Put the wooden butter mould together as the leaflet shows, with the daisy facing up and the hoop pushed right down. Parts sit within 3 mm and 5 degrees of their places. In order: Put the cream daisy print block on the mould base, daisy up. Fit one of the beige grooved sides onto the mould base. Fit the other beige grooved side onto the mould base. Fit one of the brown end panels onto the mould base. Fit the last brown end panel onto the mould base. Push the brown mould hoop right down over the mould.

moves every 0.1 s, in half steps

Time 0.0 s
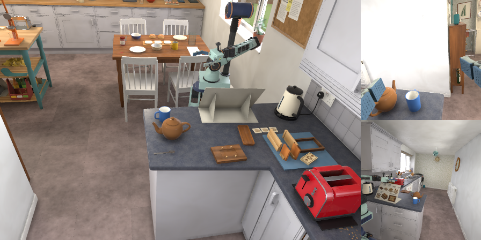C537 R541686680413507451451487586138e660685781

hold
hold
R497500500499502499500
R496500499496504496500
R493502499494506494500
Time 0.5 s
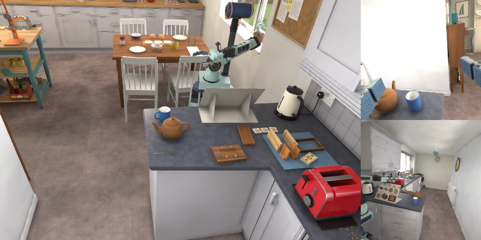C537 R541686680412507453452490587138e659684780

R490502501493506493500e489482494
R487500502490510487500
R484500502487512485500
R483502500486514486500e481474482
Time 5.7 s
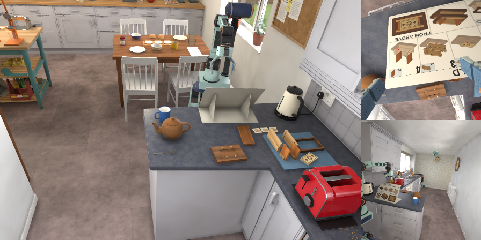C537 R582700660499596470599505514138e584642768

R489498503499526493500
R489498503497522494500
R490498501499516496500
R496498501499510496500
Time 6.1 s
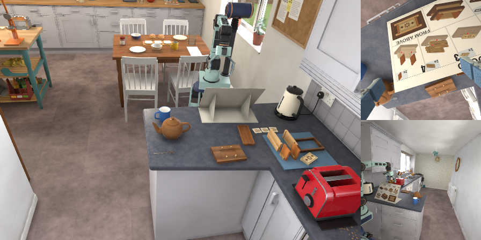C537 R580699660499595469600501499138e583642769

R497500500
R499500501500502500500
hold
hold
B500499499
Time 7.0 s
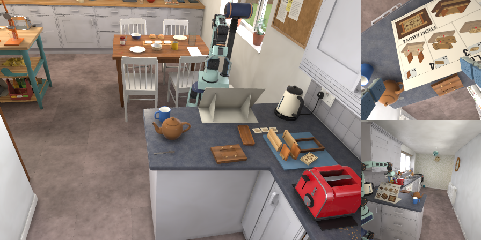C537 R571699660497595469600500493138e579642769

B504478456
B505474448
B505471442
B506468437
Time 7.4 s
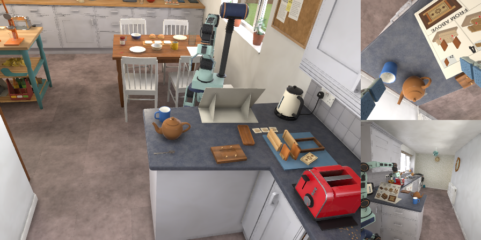C537 R542699662493595470597500478138e566642768

B506465432
B506464429
B506463427
B506463427
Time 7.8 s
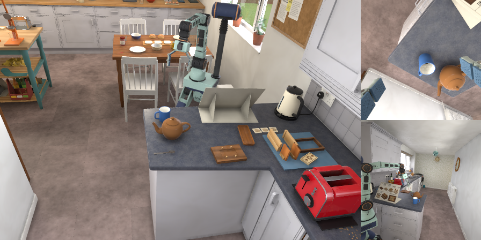C537 R507699670488595472592500460138e548642770

B506463427
B506464429
R500500500 B505466433
B505469438
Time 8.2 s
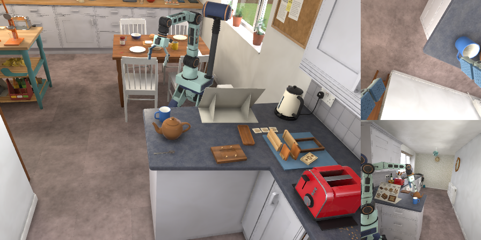C537 R468699688482595475581500441138e531642777

B505472444
B505476452
B504480460
B503484468
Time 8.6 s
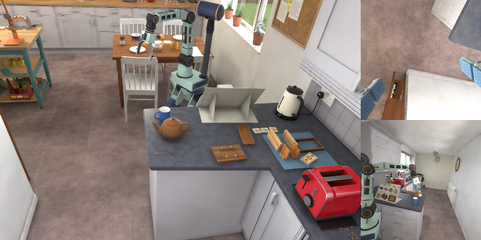C537 R440699709478595479569500428138e519642783

B502489477
B501494487
B502497496
B505498500
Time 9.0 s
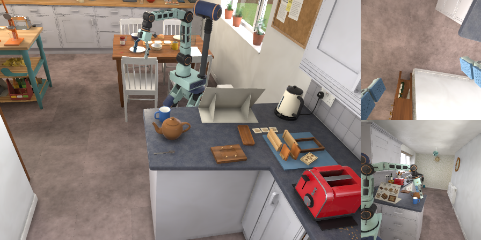C537 R434699715477595480566500425138e516642786

B511495500
B517491500
B524488500
B530485500
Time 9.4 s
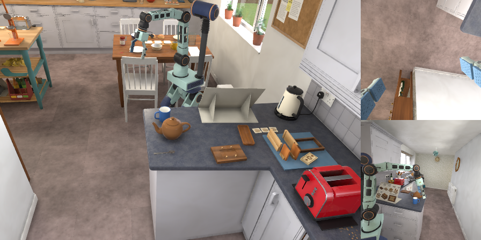C537 R427699713477595480566500425138e509642784

B535482500
B540479500
B545478500
B549476500
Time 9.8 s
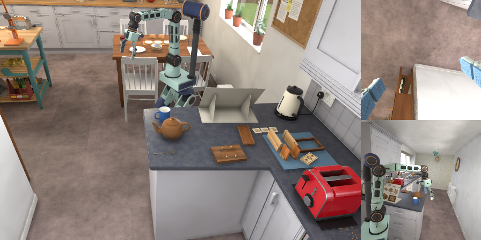C537 R408699708477595480566500425138e490642779

B553473500
B557471500
B560471501
B561470501
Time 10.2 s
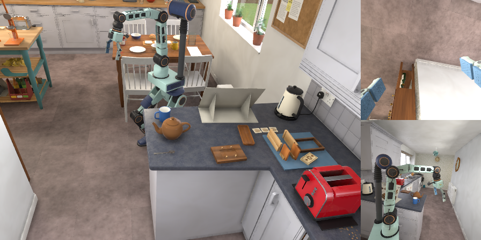C537 R381699701477595480566500425138e464642772

B562469500
B564468500
B565468500
B564468500
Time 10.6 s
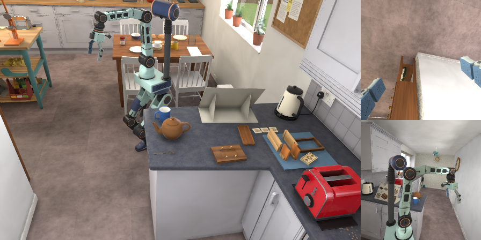C537 R351699693477595480566500425138e433642764

B562468500
B561469501
B559471501
B556472500
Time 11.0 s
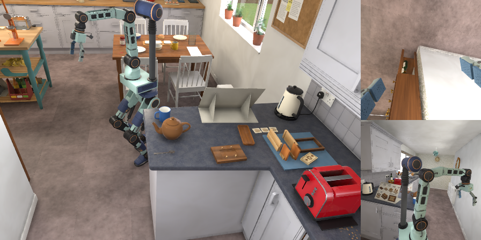C537 R322699685477595480566500425138e404642757

B553474500
B549476500
B545478500
B539480500
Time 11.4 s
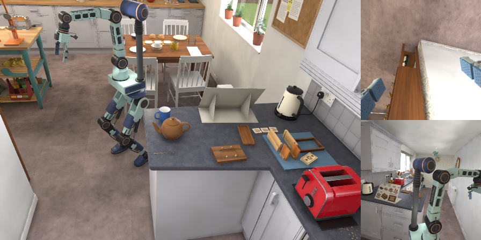C537 R299699679477595480566500425138e381642750

B534482500
B529485500
B523489500
B516492500
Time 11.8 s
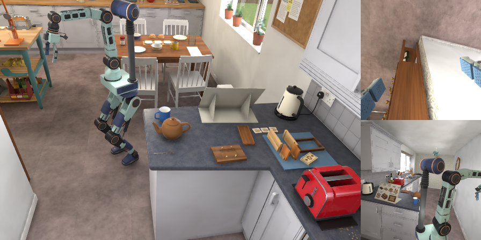C537 R284699675477595480566500425138e366642747

B510495500
hold
B503500502
B507502506
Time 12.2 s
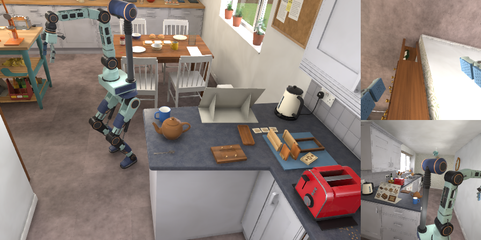C537 R282699674477595480566500425138e364642746

B513502510
B518503513
B524504517
B528505521
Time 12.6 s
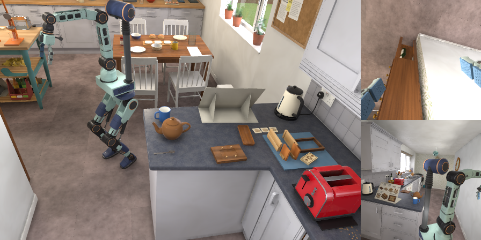C537 R281699665478595479569500428138e359642740

B533506525
B537507528
B542508532
B546509535
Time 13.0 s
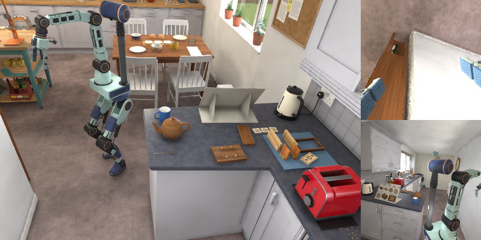C537 R279699645479595477575500434138e351642726

B550511538
B553512540
B557512543
B560512545
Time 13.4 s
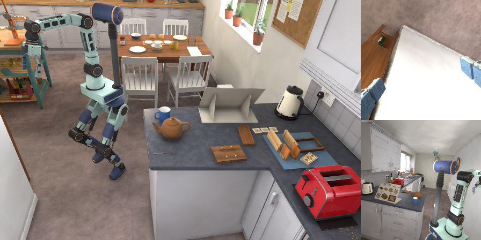C537 R279699614482595475582500443138e341642704

B563513548
B564514549
B567515551
B569515553
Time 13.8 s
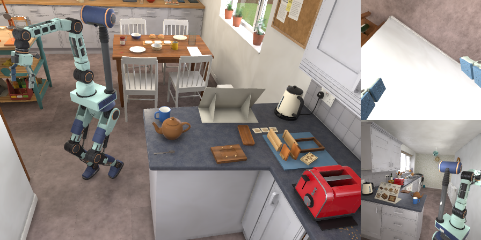C537 R283699583486595473589500454138e332642676

B570515554
B571516554
B573516555
B573516555
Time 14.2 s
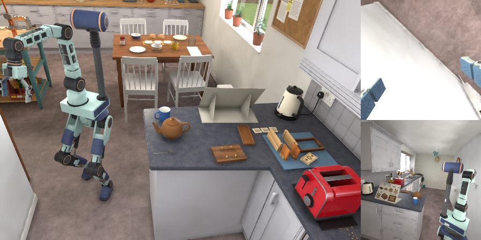C537 R296699540491595471596500472138e327642644

B573516556
B572516555
B571516554
B569515553
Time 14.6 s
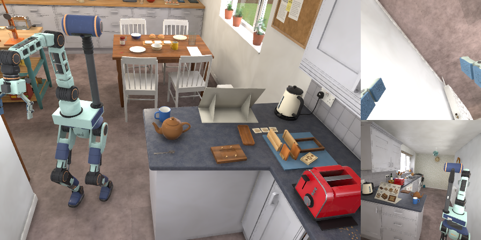C537 R312699507496595470599500486138e328642611

B568515552
B566514550
B565514549
B563513548
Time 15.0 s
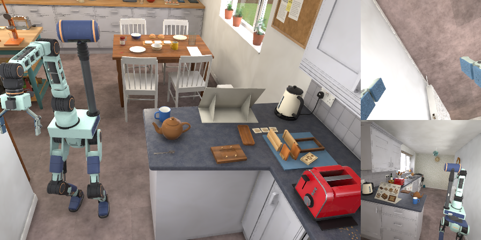C537 R337699473501595469600500504138e334642581

B559512545
B555512542
B552511540
B548510537
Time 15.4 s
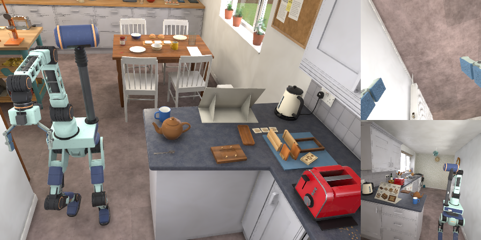C537 R360699450505595470599500517138e342642557

B544509534
B540508530
B536506527
B531505523
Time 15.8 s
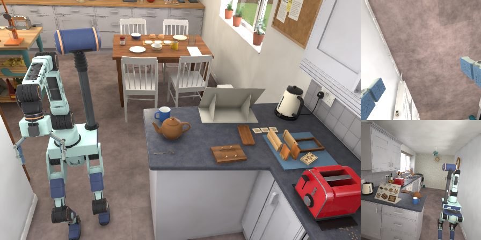C537 R378699435508595470597500526138e350642541

B525505519
B521504516
B516503512
B511502508
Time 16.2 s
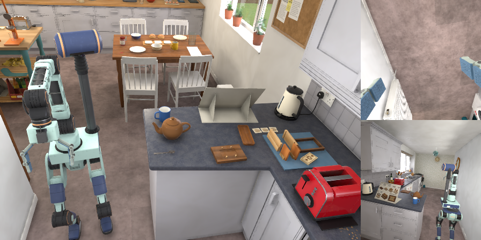C537 R388699428509595471595500531138e355642532

hold
B502499502
B503498504
B508497509
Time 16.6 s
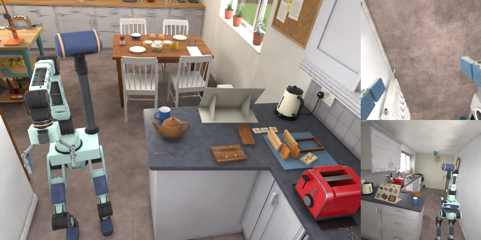C537 R389699427510595471595500532138e355642530

B512495514
B516493519
B519491523
B523489526
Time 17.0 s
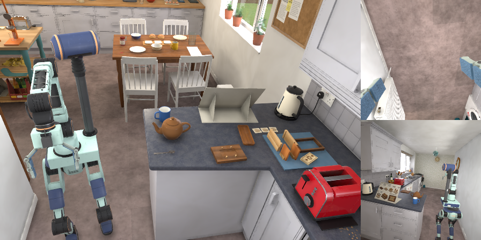C537 R395699423511595471593500537138e355642524

B526488530
B530487535
B533485540
B537484544
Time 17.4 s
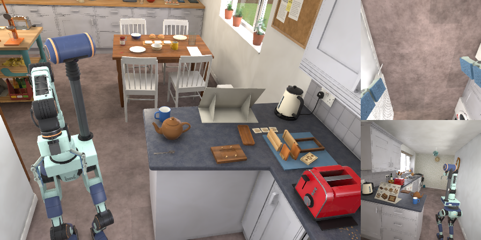C537 R406699414514595472589500546138e356642510

B540483547
B543481550
B546480554
B549479557
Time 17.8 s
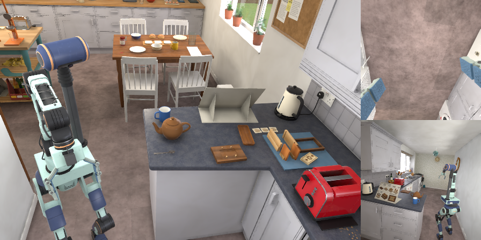C537 R424699403518595475581500559138e359642491

B552479560
B554478563
B556477566
B559475569
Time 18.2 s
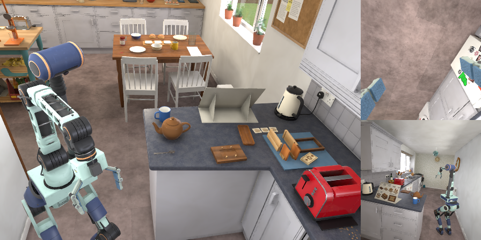C537 R448699394523595479568500573138e368642468

B561475571
B563474574
B565474575
B566474576
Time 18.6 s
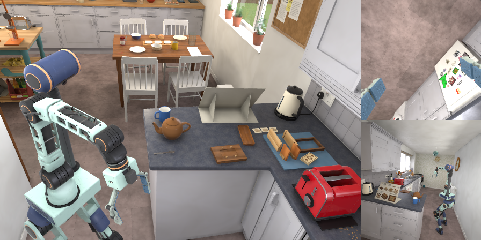C537 R474699390526595484552500585138e383642444

B567473578
B568473580
B568473579
B570472581
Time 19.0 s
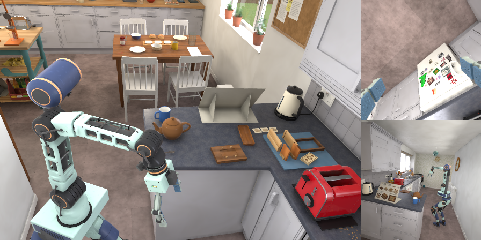C537 R510699392530595491528500596138e406642422

B570472581
B571472582
B570472582
B569472581
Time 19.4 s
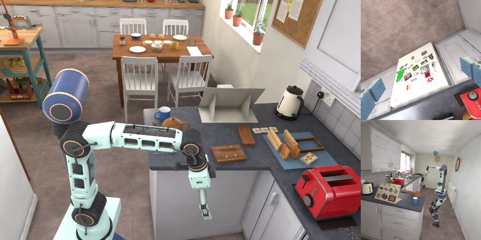C537 R538699401531595498506500600138e433642406

B568473579
B568473579
B568473579
B567473578
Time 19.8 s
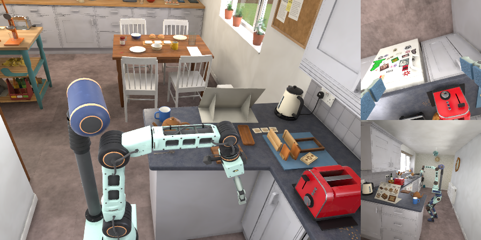C537 R569699421530595506479500598138e463642398

B565474576
B563474573
B561475571
B559476569
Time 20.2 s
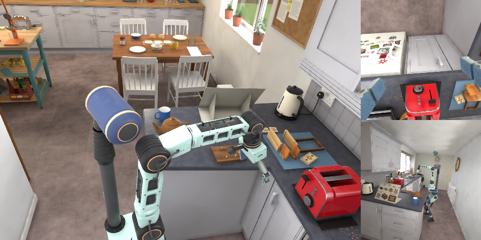C537 R590699442528595513458500591138e492642397

B558476568
B555477564
B553478562
B550479558
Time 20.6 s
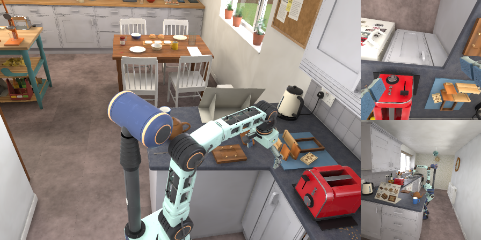C537 R604699465525595518441500580138e517642401

B547480555
B544481552
B540482548
B537483544
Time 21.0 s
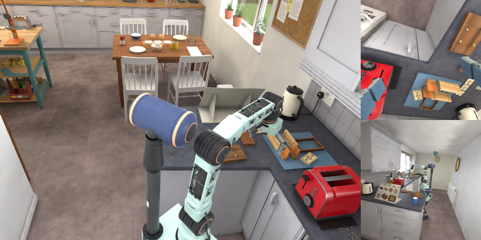C537 R612699485522595522429500570138e536642408

B534485540
B531487536
B528488532
B523489528
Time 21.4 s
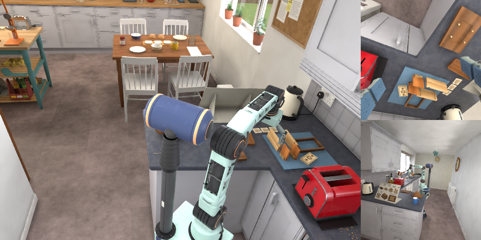C537 R616699500519595524421500562138e549642415

B520490524
B516492519
B513494515
B509496511
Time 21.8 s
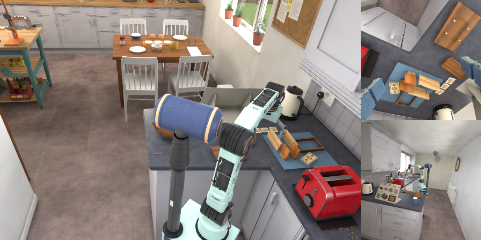C537 R617699508517595525418500557138e556642419

B505498506
hold
hold
hold
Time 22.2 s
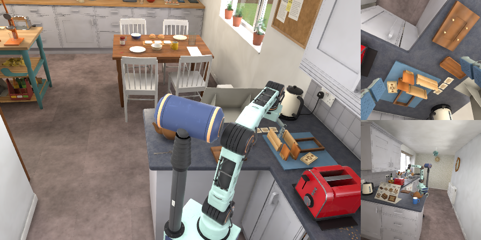C537 R617699510517595526417500556138e557642420

B507499500
B520498500
B535496500
B546495500
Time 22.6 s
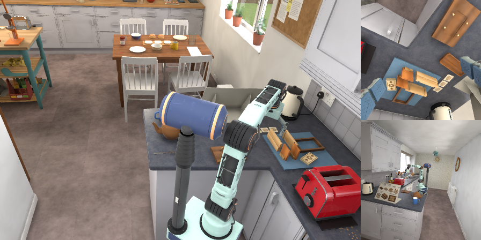C537 R620699514517595526417500556138e561642425

B554494500
B556494500
B553495500
B545495500
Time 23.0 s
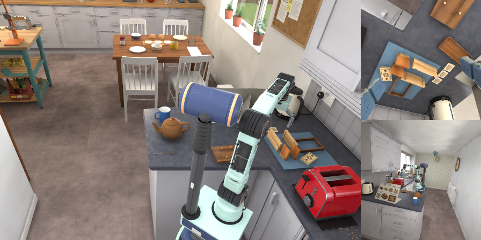C537 R638699534517595526417500556138e577642444

B533496500
B518498500
hold
hold
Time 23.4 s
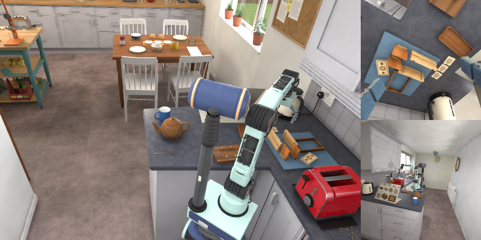C537 R644700542517595525417500556138e583642451

hold
hold
hold
hold
